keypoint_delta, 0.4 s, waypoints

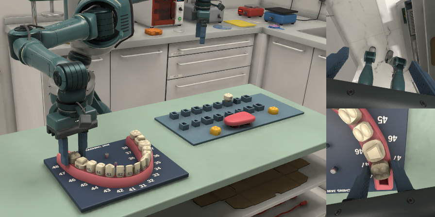R -193 510 870, -1 100 1, -72 0 -69, 39. L 180 400 1740, 0 100 0, 7 0 -100, 110. Base. Camera 560, 2 39 92, 100 -5 0

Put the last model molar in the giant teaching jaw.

R502479502502500504497500497 L500500500 B500500500
